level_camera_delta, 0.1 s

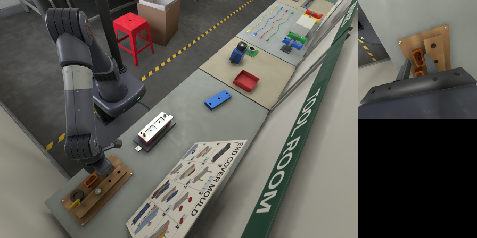R -229 683 178, 0 100 0, 78 0 -62, 38. Base. Camera 721, 8 85 52, 100 -9 0

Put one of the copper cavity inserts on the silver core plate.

R500504500 B500500500
